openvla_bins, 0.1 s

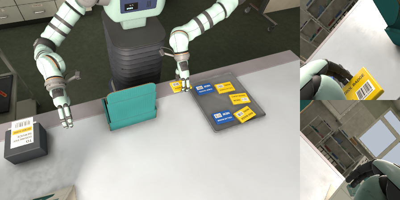R -271 70 672, 15 91 39, 31 33 -89, 43, tips 13 12 104, 18 67 105, 3 68 105. L 136 -69 894, -3 59 80, -35 -76 55, 51, tips 13 -8 104, 18 -71 106, 4 -72 105. Base. Camera 1541, 3 -59 -81

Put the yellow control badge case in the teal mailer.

128 128 128 128 128 128 137 128 128 128 128 128 128 128 128 128 105 122 128 128 128 128 115 128 128 128 128 128 128 128 128 128 128 128 128
